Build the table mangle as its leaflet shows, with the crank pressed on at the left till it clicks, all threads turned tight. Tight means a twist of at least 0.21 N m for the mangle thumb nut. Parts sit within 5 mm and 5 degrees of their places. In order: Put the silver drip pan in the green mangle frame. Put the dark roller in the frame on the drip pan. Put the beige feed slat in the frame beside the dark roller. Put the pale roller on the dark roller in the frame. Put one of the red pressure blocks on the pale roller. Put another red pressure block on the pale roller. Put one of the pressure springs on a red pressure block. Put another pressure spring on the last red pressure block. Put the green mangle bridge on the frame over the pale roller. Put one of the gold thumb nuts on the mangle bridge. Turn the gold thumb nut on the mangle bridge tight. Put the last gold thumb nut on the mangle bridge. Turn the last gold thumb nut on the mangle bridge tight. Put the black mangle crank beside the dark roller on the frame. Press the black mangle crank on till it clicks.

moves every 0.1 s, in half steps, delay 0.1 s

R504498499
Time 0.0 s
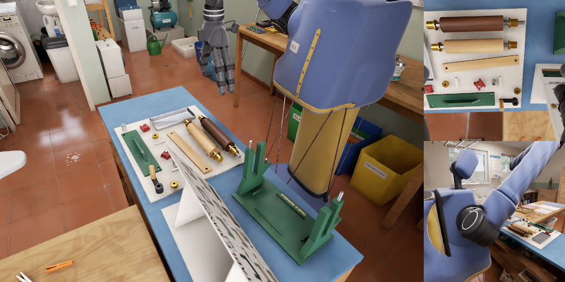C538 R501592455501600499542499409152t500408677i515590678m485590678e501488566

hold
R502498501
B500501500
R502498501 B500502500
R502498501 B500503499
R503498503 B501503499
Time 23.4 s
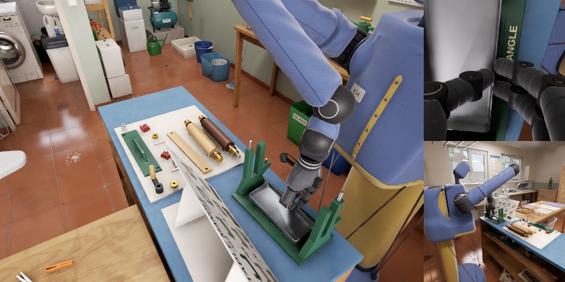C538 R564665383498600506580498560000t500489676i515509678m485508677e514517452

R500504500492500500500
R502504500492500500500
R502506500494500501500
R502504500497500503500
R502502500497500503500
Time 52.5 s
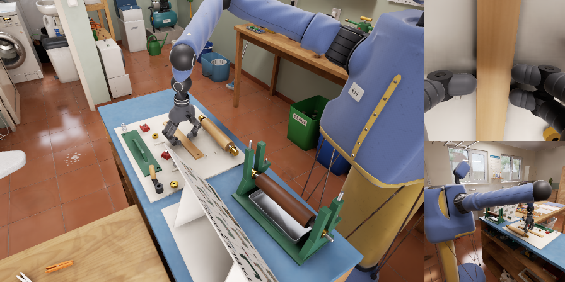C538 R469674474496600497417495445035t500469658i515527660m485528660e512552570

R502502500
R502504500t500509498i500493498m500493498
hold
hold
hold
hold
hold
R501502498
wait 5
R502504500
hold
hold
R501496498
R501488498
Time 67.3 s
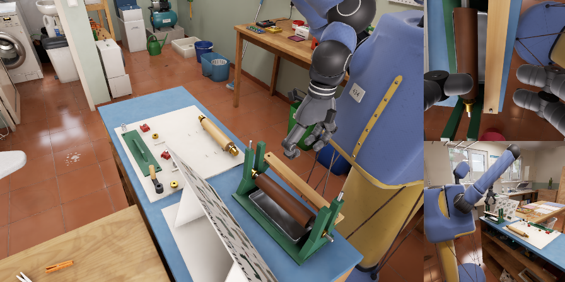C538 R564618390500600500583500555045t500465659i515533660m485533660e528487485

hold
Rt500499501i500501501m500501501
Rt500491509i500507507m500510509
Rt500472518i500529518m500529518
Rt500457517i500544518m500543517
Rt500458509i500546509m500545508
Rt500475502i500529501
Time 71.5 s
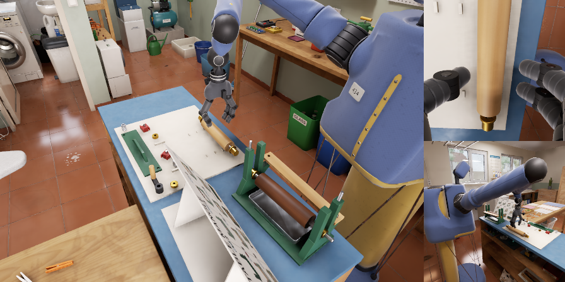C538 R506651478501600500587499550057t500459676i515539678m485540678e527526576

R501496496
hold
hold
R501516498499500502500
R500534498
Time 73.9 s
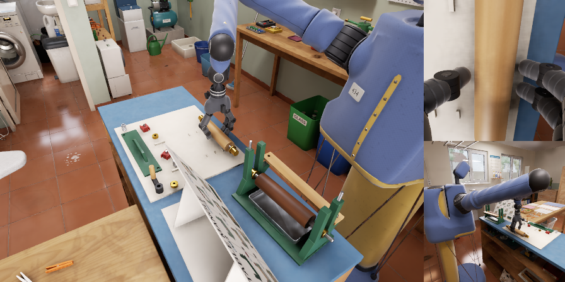C538 R505666477500600500587500550054t500461676i515537678m485538678e520538575

Rt500505500i500495500m500496500
Rt500505500i500495500m500496500
Rt500500501i500495500m500496500
Rt500499500i500501500m500496500
Rt500502500i500499500m500500501
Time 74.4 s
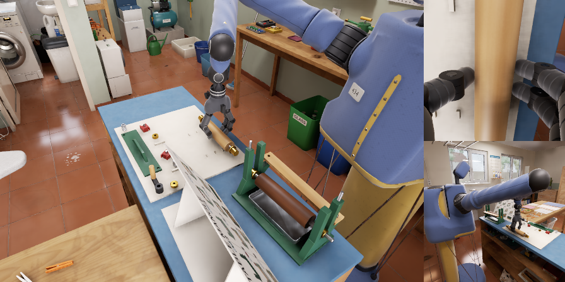C538 R505666477500600500587500550045t500465677i515532678m485533678e520538575

Rt500511497i500494498m500496499
Rt500519495i500487497m500489497
R502496500t500523492i500482495m500484495
R504480499
R504460499t500522493i500482495m500484496
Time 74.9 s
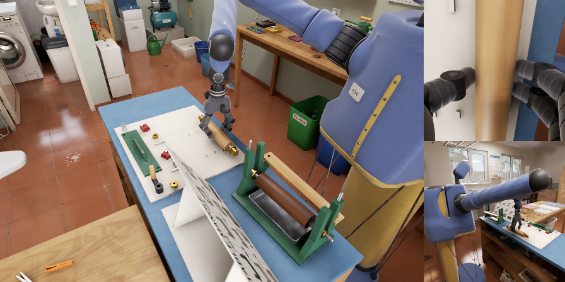C538 R505666477500600500587500550042t500467676i515532678m485532678e520538575

R501434498
R501408498e530460515
R506394490e531450511
R510388481e529446501
R517390467500498500500e523444486
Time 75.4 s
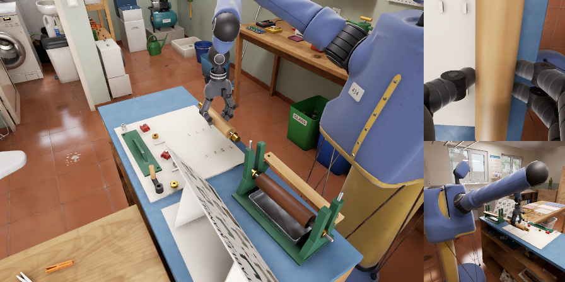C538 R505646477499600499587501550041t500468676i515532678m485532678e526530578

R524396453e516442473
R531408439502498500500e504442456
R536420428502498500500e497444443
R542434416e493448436
R546444409500498500500e489452429
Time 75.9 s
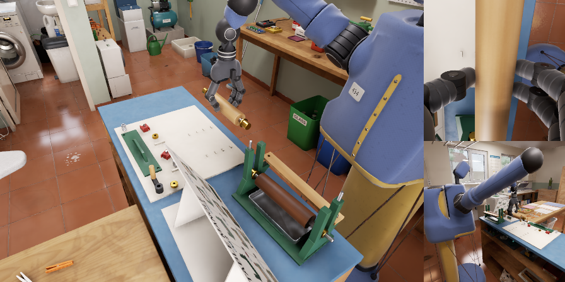C538 R512623462499600500586501551041t500468676i515532678m485532678e529513568

R547454406500496498500e486458423
R547460404e485460419
R548464402e486464417
R548464400498498500500e490466414
R548464402e494468415
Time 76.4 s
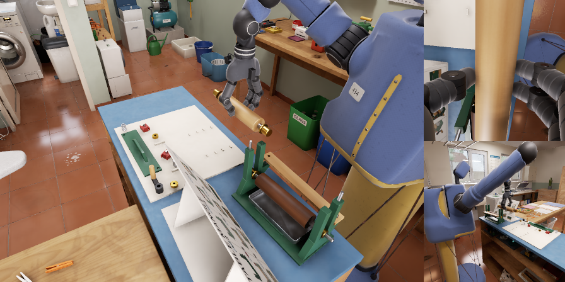C538 R524613438499600501585500553041t500468676i515532678m485532678e526500546

R549464404e496470415
R551464403500498498500e497472412
R548462402498496499500e501476411
R548464400e504478413
R548466400498498500500e507478410
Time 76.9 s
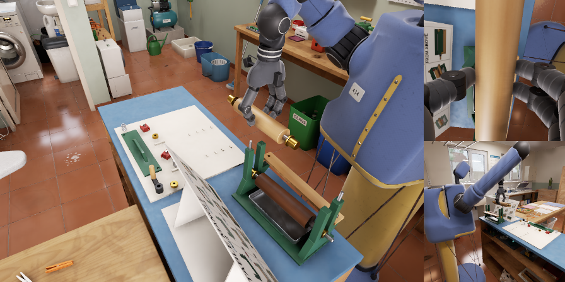C538 R537605412499600500584500555041t500468676i515532678m485532678e525491520

R550470402e508480405
R550478402500498500500e508486404
R548494402e503496403
R547516406498498500500e499508402
R538548427498496500500e486524415
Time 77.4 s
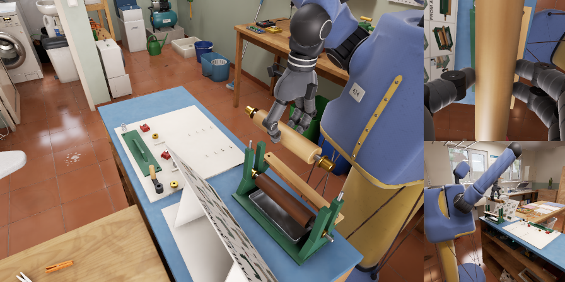C538 R549601387499600501583500556041t500468676i515532678m485532678e528486494

R526574453e472540433
R511574479m500483495e467542458
R505558495e473536480
R502532501e483522496
Re492510502
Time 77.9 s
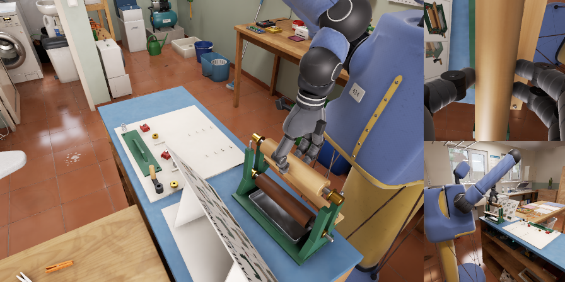C538 R553618378499600500582500557041t500468676i515532678m485532678e523494477

hold
hold
R504504499
R502514501
R502520501
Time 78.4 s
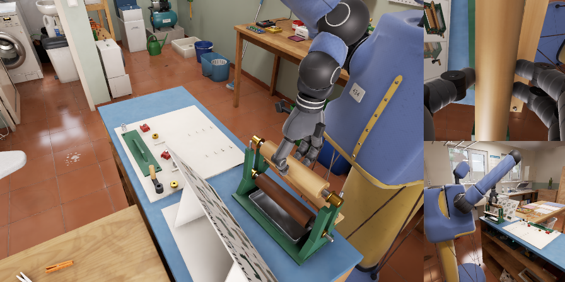C538 R554620378499600500582501557041t500468676i515532678m485532678e522495476

R502520500
R504524499e489514490
R504528499e489518488
R504542499e482528484
R504554499e479536480
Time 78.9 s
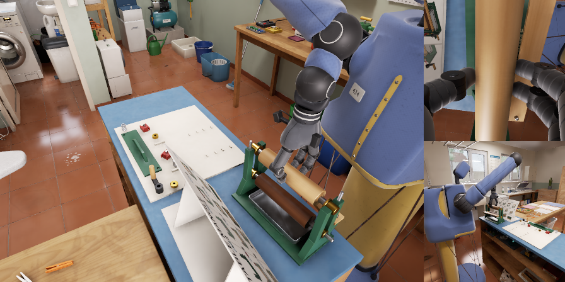C538 R553628378499600500582501557041t500468676i515532678m485532678e520499474

R501550498e481532482
R501536498e487524487
R504522499e490518492
R504514499e493514496
R504506499e494508499
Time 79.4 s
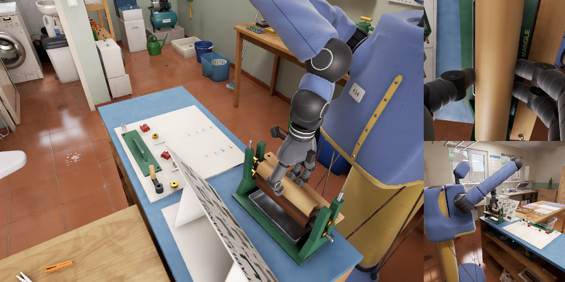C538 R553640378499600500582501557041t500468676i515532678m485532678e516506469

Re496504501
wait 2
R504500499t500511497i500491498m500491498
R504498499t500499500i500499500m500499500
R501496498t500498500i500501500m500501500
R501492498t500498500i500503500m500503500
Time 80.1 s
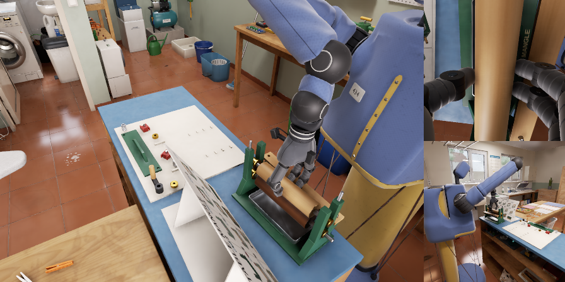C538 R554640379499600500582501557044t500466676i515532678m485532678e515507469

R502474500t500498500i500504500m500504500
R502452500t500494500i500506500m500506500e515472521
R500426502t500495500e522458532
R497410505e527452543
R478406520e523454562
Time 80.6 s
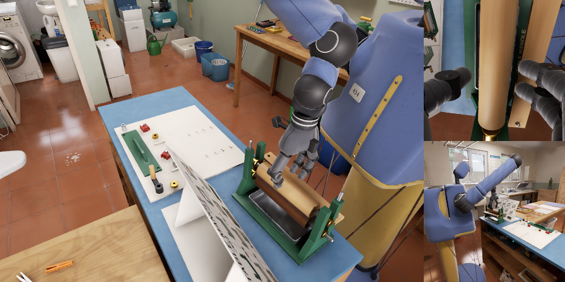C538 R553629379499600500582501557056t500460676i515539678m485539678e518501473

R457416537t500499500e517464578
R441432553e509474590
R431452564e505486591
R424470568502500500500e501496588
R422480568e498502585
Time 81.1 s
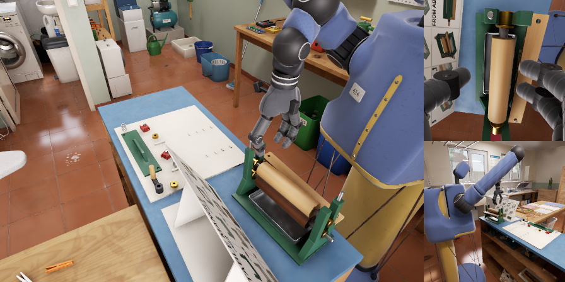C538 R539611392499600499582501557057t500459676i515539678m485539678e523492494

R422486568e497506581
R422490570e498510579
R421494573e500512576
R421494573e503512571
R420496571e504512567
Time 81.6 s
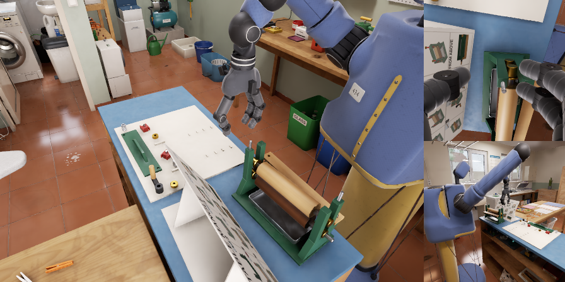C538 R517609411500600499582500557057t500459676i515539678m485539678e522494516

R422498568e502514561
R420500571502500500500e501516557
R420502571e501516555
R420506571e502518551
R420508571e501520547
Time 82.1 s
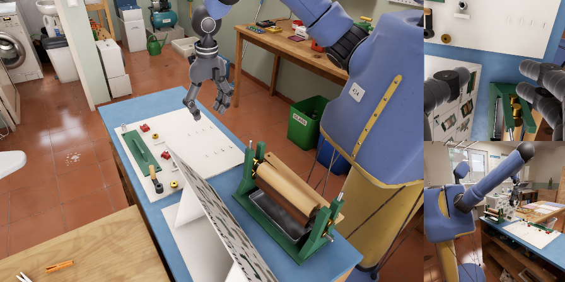C538 R495609430501600499582500558057t500459676i515539678m485539678e523497533

R420510571e500520543
R420510571500498502500e499520539
R422512570
R422516570
R422518568
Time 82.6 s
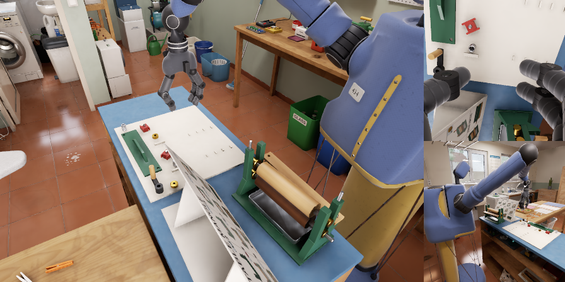C538 R473613450501600499581500558057t500459676i515539678m485539678e524502544

R420520569e493522520
R422522568e493518514
R422522568
R424524568
R424526568
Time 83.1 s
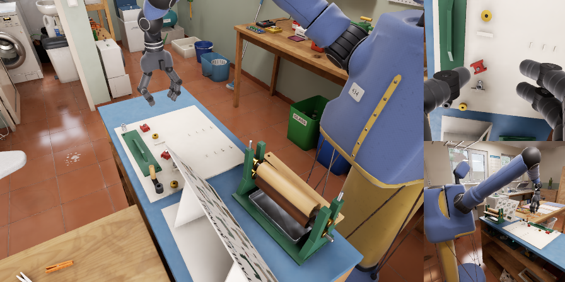C538 R452619469501600499581500558057t500459676i515539678m485539678e522508550

R423532566
R425538563e479530497
R432552558e476534493
R438564552e470546497
R452578540500500502500e462576511
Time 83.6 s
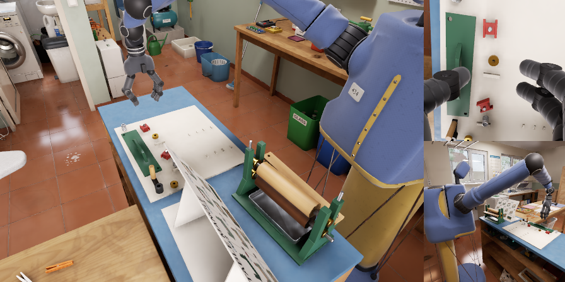C538 R432631486501600500581499558057t500459676i515539678m485539678e518516551

R468590528e462582513
R485584514
R496562501e479552507
R502530493e485538506
hold
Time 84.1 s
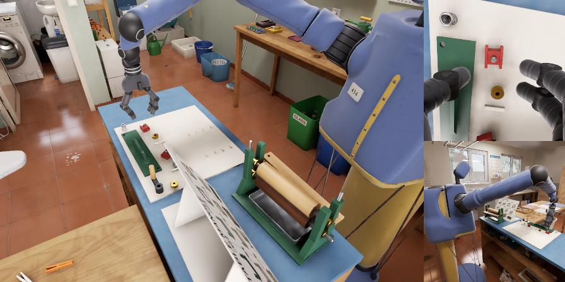C538 R425651492501600500581499558057t500459676i515539678m485539678e511531554

hold
R504498499
Rt500504500i500496500m500496500
R502504500t500507500i500494500m500494500
R500510500500498500500t500505499i500496499m500496499
